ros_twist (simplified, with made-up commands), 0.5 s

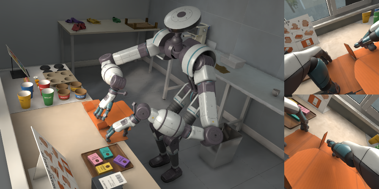R 641 7 788, -21 0 -98, 98 -2 -21, 0, tips 84 118 99, 33 100 130, 7 114 140. L 680 210 774, 2 -25 -97, -100 2 -3, 91, tips 22 -3 153, 30 -115 154, 7 -114 153. Base. Camera 1297 1309 1784, -50 -72 -48, -85 52 11

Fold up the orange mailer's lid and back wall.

right_twist: {linear: {x: -0.043, y: 0.003, z: 0.208}, angular: {x: -0.02, y: -0.16, z: -0.01}}
right_gripper: {position: 0.000}
right_thumb: {thumb_x: 0.000, thumb_y: 0.000, thumb_z: 0.000}
right_index: {index_x: 0.000, index_y: 0.000, index_z: 0.000}
right_middle: {middle_x: 0.001, middle_y: -0.022, middle_z: -0.007}
left_twist: {linear: {x: 0.000, y: 0.000, z: 0.000}, angular: {x: 0.00, y: 0.00, z: 0.00}}
left_gripper: {position: 0.093}
left_thumb: {thumb_x: 0.000, thumb_y: 0.000, thumb_z: 0.000}
left_index: {index_x: 0.000, index_y: 0.000, index_z: 0.000}
left_middle: {middle_x: 0.000, middle_y: 0.000, middle_z: 0.000}
cmd_vel: {linear: {x: 0.000, y: 0.000}, angular: {z: 0.000}}
